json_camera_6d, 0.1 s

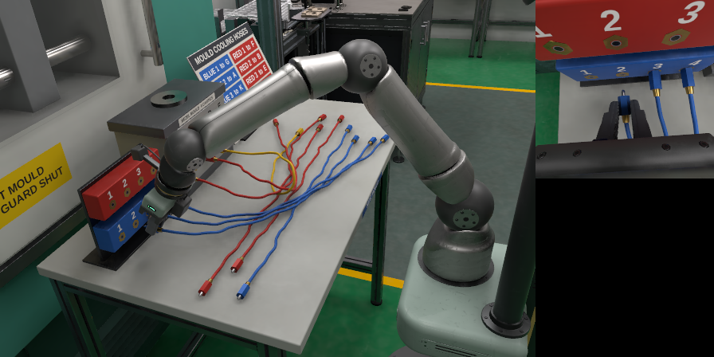R -233 97 1021, -39 66 64, 40 -51 76, 16. Base. Camera 664, -8 -85 -52
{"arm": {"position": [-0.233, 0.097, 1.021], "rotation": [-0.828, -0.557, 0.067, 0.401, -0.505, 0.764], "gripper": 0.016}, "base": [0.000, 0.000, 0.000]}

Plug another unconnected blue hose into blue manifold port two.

{"arm": {"position": [-0.236, 0.096, 1.022], "rotation": [-0.828, -0.557, 0.067, 0.402, -0.505, 0.764], "gripper": 0.000}, "base": [0.000, 0.000, 0.000]}
